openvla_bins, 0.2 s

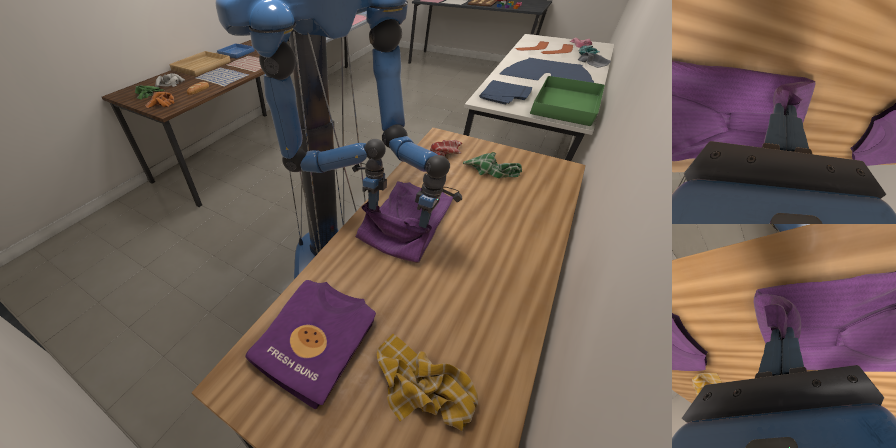R 146 -73 1328, 3 85 52, 54 -46 71, 6. L 320 -4 1244, -5 82 57, -53 46 -71, 5. Base. Camera 1798, -4 -73 -68

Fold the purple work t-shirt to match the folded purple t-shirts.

128 128 128 128 128 128 20 128 128 128 128 128 128 0 119 147 128
